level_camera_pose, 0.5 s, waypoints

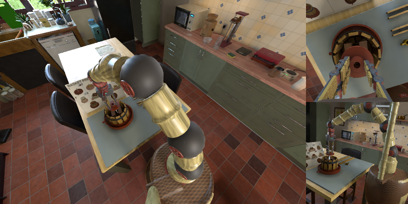R -303 667 442, 0 100 0, 95 0 31, 36. Base. Camera 911, 0 82 57, 100 -1 0
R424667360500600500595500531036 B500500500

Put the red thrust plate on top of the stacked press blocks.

R425671361500600500595501531000
